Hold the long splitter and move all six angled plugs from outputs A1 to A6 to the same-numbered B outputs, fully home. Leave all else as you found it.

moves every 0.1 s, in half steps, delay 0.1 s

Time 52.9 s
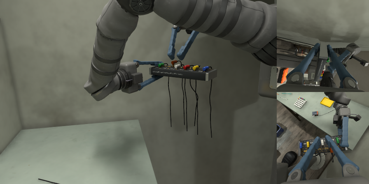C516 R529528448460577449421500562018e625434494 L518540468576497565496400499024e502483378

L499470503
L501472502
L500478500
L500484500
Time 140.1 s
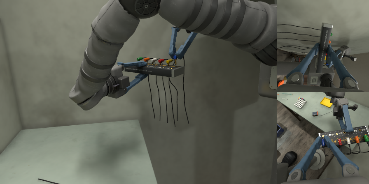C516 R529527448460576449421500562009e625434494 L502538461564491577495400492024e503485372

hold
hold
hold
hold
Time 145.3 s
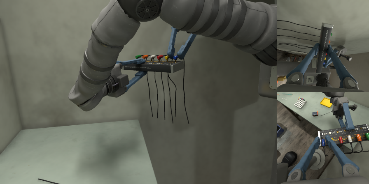C516 R529527448460576449421500562020e625434494 L502536461563486576488401491024e504486370

L500524500499500503500
L500530500499498505500
L500532500497496506500
L497528499497494506500
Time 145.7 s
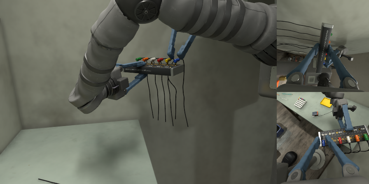C516 R529527448460576449421500562020e625434494 L502539461563487577490401492024e503487371

L496520500498490504500
L493510499498486501500
L488502500500480500500
L486498499502474499500e516484475
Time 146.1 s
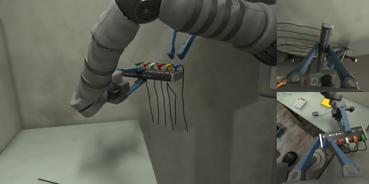C516 R529527448460576449421500562020e625434494 L501543461560491580494400493024e503487371

L480498498502468499500
L476498495501462497500
L471496494501456497500
L467496491499452498500
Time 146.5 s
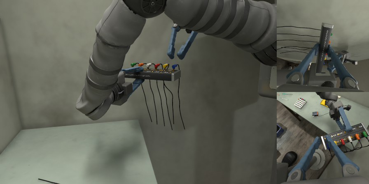C516 R529527448460576449421500562020e625434494 L499543461546490588495400492024e506484367

L465494488500450500500
L463494484500450500500
L461492481502448499500
L459490480501448497500
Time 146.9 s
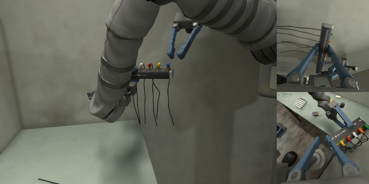C516 R529527448460576449421500562020e625434494 L493542459522491597498400491024e511479361

L458490478501448497500e528472480
L457490476502448499500e525474483
L456490475502448499500
L455490473502448499500
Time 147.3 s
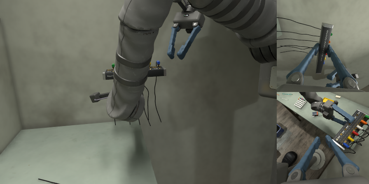C516 R529527448460576449421500562020e625434494 L487541456493491599500400491024e515474357

L455488470500448500500
L454490468500448500500
L454490468500448500500
L454492468502448499500e510510481
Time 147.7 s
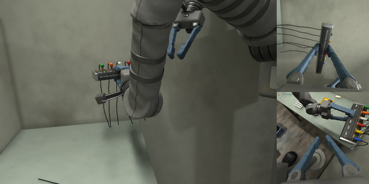C516 R529527448460576449421500562020e625434494 L479539452465491593503400491024e519472354

L453490467502448499500e505518481
L453492467502448499500e501524481
L454492464502448499500e499534478
L455492466501448502500e493546476
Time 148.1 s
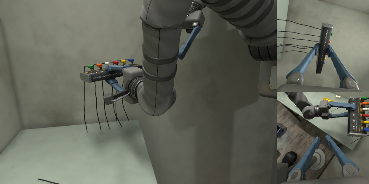C516 R529527448460576449421500562020e625434494 L472538447440491580505400492024e520473351

L457492465501448502500e491558475
L457494465501448502500e488572475
L457496465502448499500e483586475
L459498464502448499500e482602476
